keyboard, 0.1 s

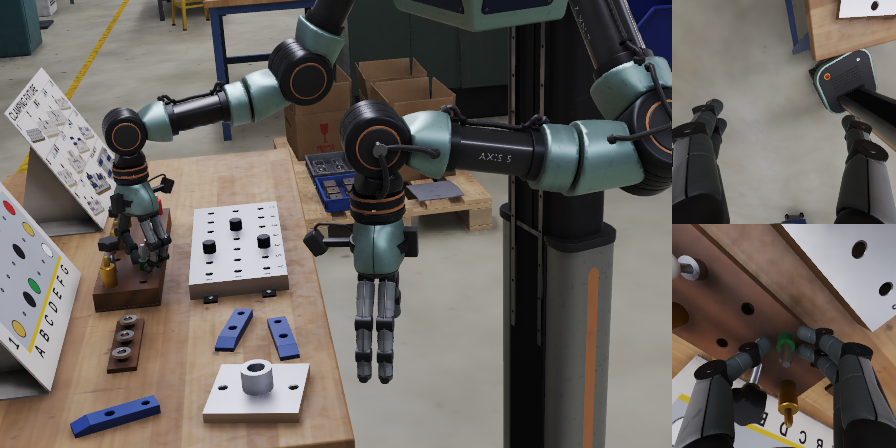R -381 668 1568, 1 100 1, 78 0 -63, 29, tips 0 -24 145, 12 22 146, -12 23 147. L 21 530 981, 0 100 0, 19 0 98, 126, tips 0 75 145, 12 -74 147, -12 -74 147. Base. Camera 692, -2 37 93, 100 6 0

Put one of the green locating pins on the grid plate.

R> x8
